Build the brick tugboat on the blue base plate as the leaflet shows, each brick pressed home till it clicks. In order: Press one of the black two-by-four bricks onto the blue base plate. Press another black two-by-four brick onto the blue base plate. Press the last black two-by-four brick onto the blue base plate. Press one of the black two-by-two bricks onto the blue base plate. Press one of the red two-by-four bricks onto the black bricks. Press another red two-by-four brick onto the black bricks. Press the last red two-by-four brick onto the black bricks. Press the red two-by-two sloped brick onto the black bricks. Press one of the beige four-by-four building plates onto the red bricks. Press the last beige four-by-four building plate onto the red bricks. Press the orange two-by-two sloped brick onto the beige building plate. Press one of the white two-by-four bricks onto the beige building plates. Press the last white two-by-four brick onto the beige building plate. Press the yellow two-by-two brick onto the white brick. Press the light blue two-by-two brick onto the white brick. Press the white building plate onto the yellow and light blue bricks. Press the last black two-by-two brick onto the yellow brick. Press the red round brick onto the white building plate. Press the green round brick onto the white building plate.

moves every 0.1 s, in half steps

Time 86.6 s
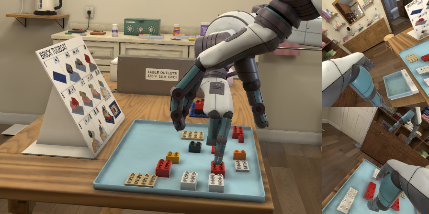C513 R539601551500600499490499400047t521512653i521604654m509554592e588534679 L529561476501600501600499508119t522514652i530370654m506370654e644533407

R500504496
hold
hold
R501514502t500501500
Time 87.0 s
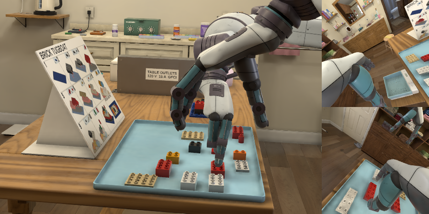C513 R539601551500600499491500400047t521512653i521604654m509554592e587535678 L529561476501600501600499508119t522514652i530370654m506370654e644533407

R501526502499500503500
R501530502e501510502
R500526500e499506498
R500518500
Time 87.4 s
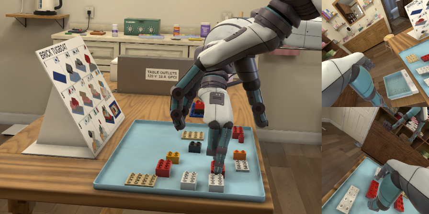C513 R539607551499600499491499400046t521512653i521604654m509554592e587537679 L529561476501600501600499508119t522514652i530370654m506370654e644533407

R500514500
R500506500
hold
hold
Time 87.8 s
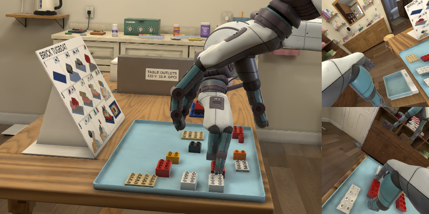C513 R539609551499600499491499400046t521512653i521604654m509554592e587538678 L529561476501600501600499508119t522514652i530370654m506370654e644533407

hold
Rt500504500i500496500
Rt500506500i500494500
Ri500494500
Rt500505500i500495500
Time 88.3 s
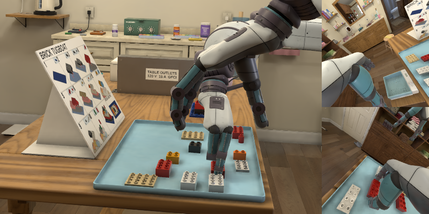C513 R539609551499600499491499400039t521517653i521599654m509554592e587538679 L529561476501600501600499508119t522514652i530370654m506370654e644533407

Rt501500500i500499500
Rt501511499i501489499m500500499
Rt502522497i503478497m500500496
Rt502531494i504470494
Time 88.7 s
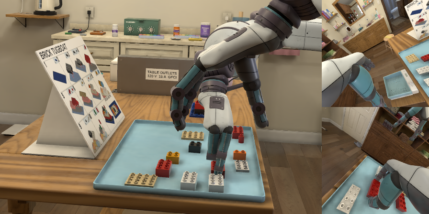C513 R539609551499600499491499400036t521519653i522597654m509554590e587538679 L529561476501600501600499508119t522514652i530370654m506370654e644533407

R500492500m500500496
R500478500t502532494i504469494m500500496
R500464509500502500500m500500496
R500452524500508500500m500500496e513466523
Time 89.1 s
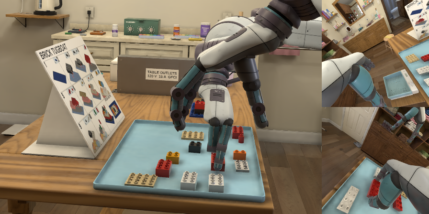C513 R539603552499600499490499401036t521519653i521596655m509554585e588536679 L529561476501600501600499508119t522514652i530370654m506370654e644533407

R502452550499516498500e525458543
R504464578499526498500m500500496e544456570
R503476600500530500500e554466581
R502480607500530500500e562466584
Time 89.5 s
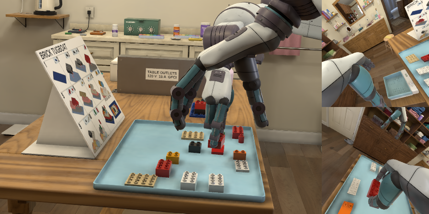C513 R540596570499600499471499404036t521519653i521596655m509554580e596527693 L529561476501600501600499508119t522514652i530370654m506370654e644533407

R504488607499530498500m500501498
R501482604500532500500
R503490605502532499500e567478570
R503490605502530499500e571476566
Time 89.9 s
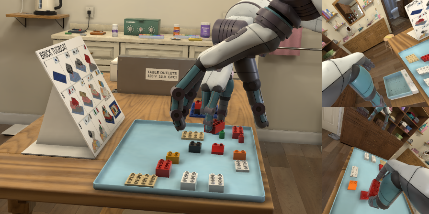C513 R540593593499600499449499414036t521519653i521596655m509555579e611522710 L529561476501600501600499508119t522514652i530370654m506370654e644533407

R504492607502530499500e572488563
R502494607502530499500e571490557
R501494606500530500500e575490555
R501494606500532500500e576496553
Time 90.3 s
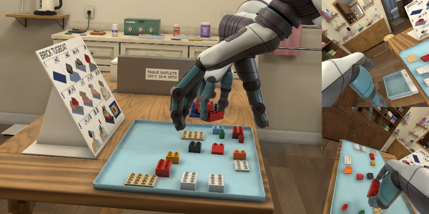C513 R541591617499600499430498428036t521519653i521596655m509555579e628520724 L529561476501600501600499508119t522514652i530370654m506370654e644533407

R502494607502532499500e573502547
R503494605502530499500e571502542
R503498605502530499500e568502536
R502498607500532500500e569506534
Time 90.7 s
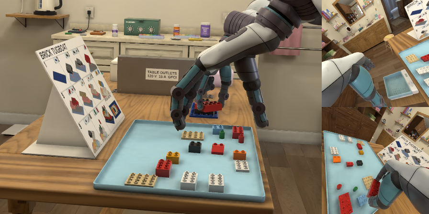C513 R542590640499600499415499447036t521519653i521596655m509555579e644521733 L529561476501600501600499508119t522514652i530370654m506370654e644533407

R502498607500532500500e567506530
R502498607502530499500
R503500605502530499500
R503500605502532499500e556512520
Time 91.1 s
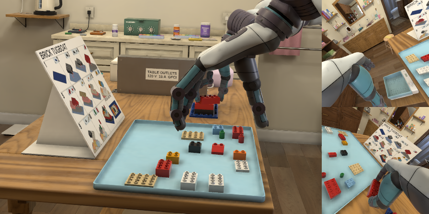C513 R542590664499600499405499468036t521519653i521596655m509555579e659523740 L529561476500600501600499508119t522514652i530370654m506370654e644533407

R502502607502532499500e558508519
R501502606500530500500e552512515
R501506606502530499500e549512514
R503508605503532501500e543512511
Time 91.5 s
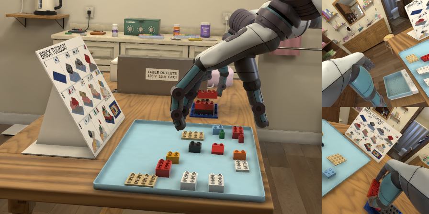C513 R543591687499600499400499491036t521519653i521596655m509555579e670526743 L529561476500600501600499508119t522514652i530370654m506370654e644533407

R502510597503530501500e537508509
R502512583502524499500
R500514564502520499500
R500518542501514502500
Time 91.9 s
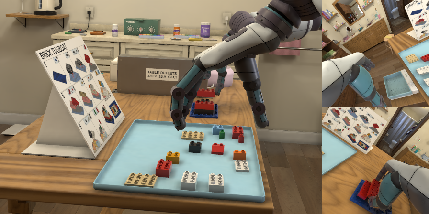C513 R543594704499600500400499509036t521519653i521596655m509555579e677528745 L529561476501600501600499508119t522514652i530370654m506370654e644533407

R500516522501508502500
R500508509
R500500500
R501498497502500499500
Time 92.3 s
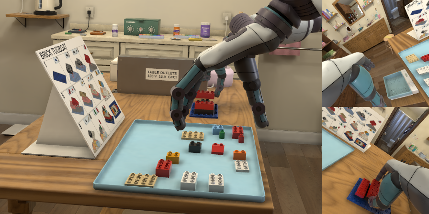C513 R544595706498600500401498511036t521519653i521596655m509555579e678529745 L529561476501600501600499508119t522514652i530370654m506370654e644533407

hold
R500500500
R498502501
R498504501
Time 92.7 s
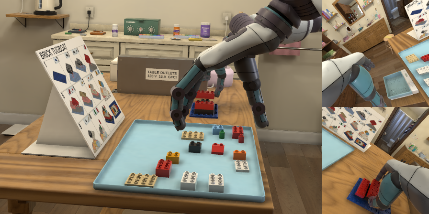C513 R543596706499600500401499511036t521519653i521596655m509555579e677529745 L529561476501600501600499508119t522514652i530370654m506370654e644533407

R500510500
R500518500
R499524498
R500524496
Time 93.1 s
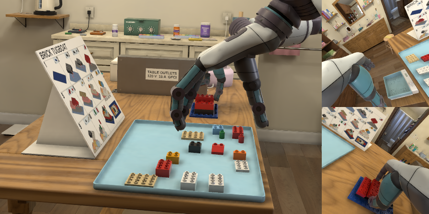C513 R543600705499600500401499511036t521519653i521596655m509555579e677530745 L529561476501600501600499508119t522514652i530370654m506370654e644533407

R500520496
R499512498
R500508500
hold
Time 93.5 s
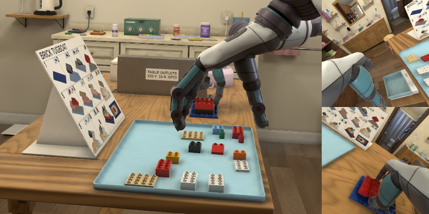C513 R543602705499600501401499511036t521519653i521596655m509555579e676531745 L529561476501600501600499508119t522514652i530370654m506370654e644533407

R501504502
hold
R500502500
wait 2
R500510500e496492497
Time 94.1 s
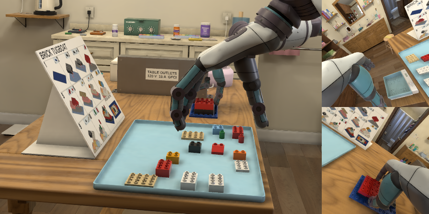C513 R543602705499600500401499511036t521519653i521596655m509555579e676531745 L529561476501600501600499508119t522514652i530370654m506370654e644533407

R500516500e497494499
R500522500e498504501
R501528502
R501534502498500501500
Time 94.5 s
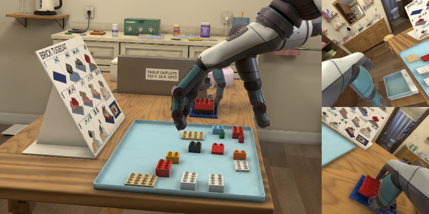C513 R543603705498600501401498511036t520519653i521596654m509555579e676531745 L529561475500600501600500508119t522514652i530370654m506370654e644533407

R501536502
R499534503500500496500
R498530501499500489500
hold
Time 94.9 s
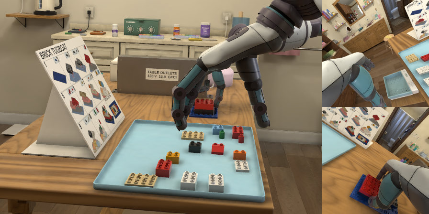C513 R543605705500600500401500511036t520519653i521596654m509555579e675531745 L530561475500600501600500508119t522514652i530370654m506370654e644533407

R499526503499500494500
hold
hold
R501518502t502524496i503477496
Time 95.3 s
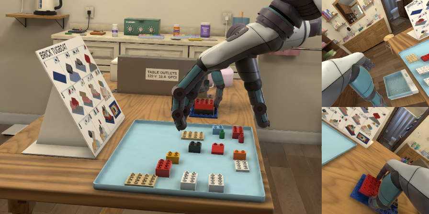C513 R543605705502600500401502511036t520519653i521596654m509555579e674531744 L529561475500600501600500508119t522514652i530370654m506370654e644533407

R501510502t501508499i501492499
R500506500t500499500i500499500
R500502500i500501500
R500498500t500499500
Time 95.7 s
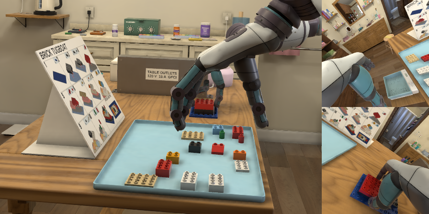C513 R543605705502600500401502511039t520517653i521599654m509555579e674531744 L529561476501600501600499508119t522514652i530370654m506370654e644533407

R500494500
R500484500t500498500i500502500
R501470497500498500500t500494500i500506500m500499504
R505456482500484500500t501494500i501507500m500500507
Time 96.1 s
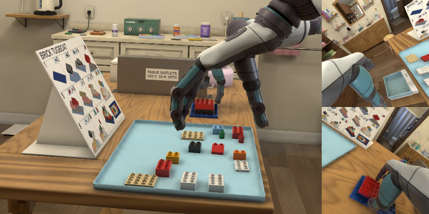C513 R544600704503600500400503509045t520513653i521603654m509554581e675530744 L529561476501600501600499508119t522514652i530370654m506370654e644533407

R511450462501468502500t501497500i501503500m500500507e511482499
R518460432501454502500m500500508
R525474408500444500500m500500507
R526486397498440501500
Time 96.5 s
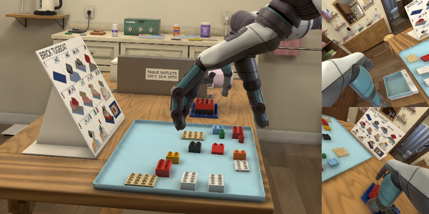C513 R548592688501600502404502473048t521511653i522604654m509554591e675528744 L529561476500600501600499508119t522514652i530370654m506370654e644534408

R527494394498438501500e478494495
R529500393497436499500m500500501
R529502393497436499500
R529508393497438499500
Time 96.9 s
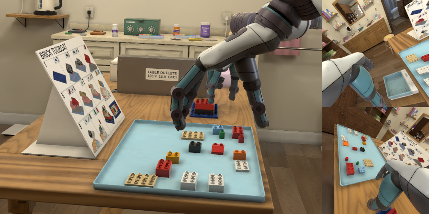C513 R554592665500600502427501432048t521511653i522604654m509555592e669528743 L529561476501600501600499508119t522514652i530370654m506370654e644534408

R527510394496438500500e445504486
R528516396496438500500e434506483
R527520399497440499500e427508477
R523524409497446499500e429516476
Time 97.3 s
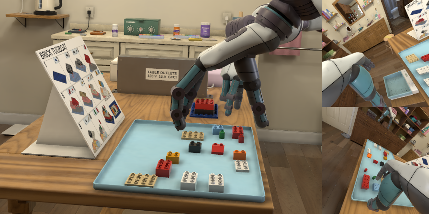C513 R560595643499600500464500407048t521511653i522604654m509554593e656529739 L529561476501600501600499508119t522514652i530370654m506370654e644533407

R518528425497454499500e435514475
R514530451498464496500e451514481
R509524472499476498500e467514487
R506518488499488498500
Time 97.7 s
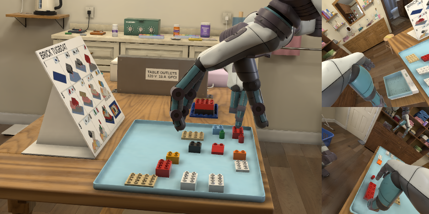C513 R563601633500600500487500401048t521511653i522604654m509555593e645531735 L529561476501600501600499508119t522514652i530370654m506370654e644533407

hold
hold
hold
R500514500t500501500i499499500
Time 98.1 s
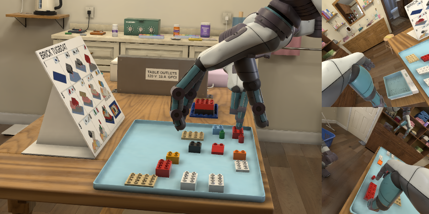C513 R563601633500600499487499401048t521511653i522604654m509555593e644532735 L529561476501600501600499508119t522514652i530370654m506370654e644533407

R498526501
R498530501
R500526500
R500520500501498502500
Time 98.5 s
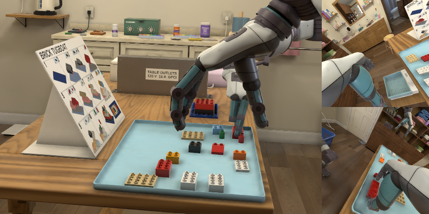C513 R562607633500600499488499401046t521512653i521604654m509555593e644535735 L529561476501600501600499508119t522514652i530370654m506370654e644533407

R500512500
R500506500500500500500
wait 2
Rt500502500i500498500
Rt500506500i500495500
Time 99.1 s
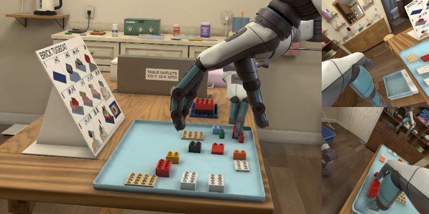C513 R562609633500600499488499401046t521512653i521603654m509555593e643536735 L529561476501600501600499508119t522514652i530370654m506370654e644533407

Ri500495500
Rt500505500i500495500
Rt500504500i500495500
Rt500505500i501494500
Rt501517498i502483498m500500497
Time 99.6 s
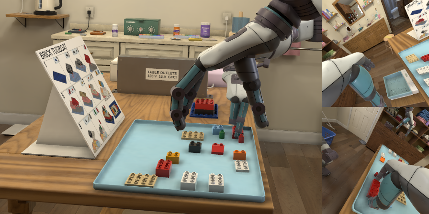C513 R562609633500600499488499401038t521517653i521597655m509555592e643536735 L529561476501600501600499508119t522514652i530370654m506370654e644533407

Rt502528495i504473495m500499496
R500498500t502531494i504471494m500500496
R500486500t503532493i505469493m500500496
R501470502500502500500m500500496e505484502
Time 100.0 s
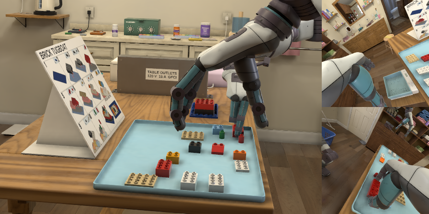C513 R562607633500600499488499401036t521519653i522597654m509554587e644536735 L529561476501600501600499508119t522514652i530370654m506370654e644533407

R497454512500510500500t503531494m500500496e520476508
R494444529500522500500m500500496e532472511
R487450557500536500500e557472522
R482462584500548500500m500500496e573482527
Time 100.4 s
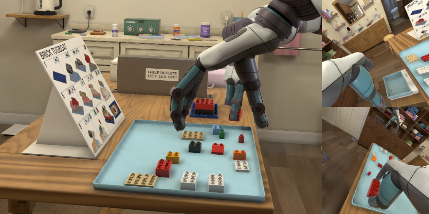C513 R560596643500600500467500405036t521519653i522597655m509554582e651530738 L529561476501600501600499508119t522514652i530370654m506370654e644533407

R478472599498554501500e579492527
R477480602498556501500e575494522
R475482602500556500500m500501498e568494518
R477486602502554499500e560494514
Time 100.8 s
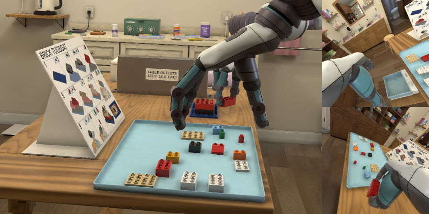C513 R555591665500600499431499427036t521519653i522597655m509555579e667528743 L529561476501600501600499508119t522514652i530370654m506370654e644533407

R475490602502554499500
R474492603501554502500
R476496604501554502500
R476500604503556501500e534500506
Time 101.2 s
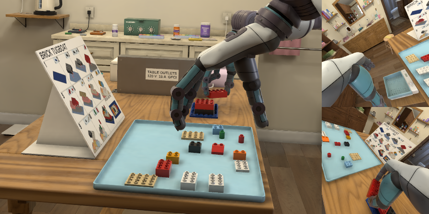C513 R550590688500600498408499461036t521519653i522597655m509555578e677529745 L529561476500600501600499508119t522514652i530370654m506370654e644534408

R476502604503556501500e523494502
R476506598503552501500
R478514588503548501500
R481516573503540501500
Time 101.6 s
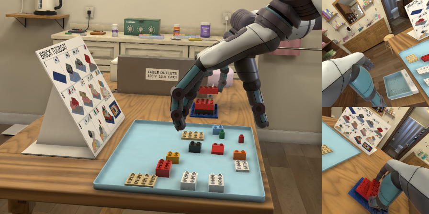C513 R545592708499600499400499498036t521519653i522597655m509555578e681529745 L529561476501600501600499508119t522514652i530370654m506370654e644534407

R488520550503530501500t504532493i503469493
R493522528503520501500
R497516512502510499500
hold
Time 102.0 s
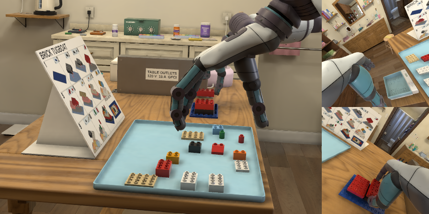C513 R544595714499600499401499511036t523519653i521596654m509555578e681530745 L529561476501600501600499508119t522514652i530370654m506370654e644534407

hold
hold
R500502500503498501500
R501508502
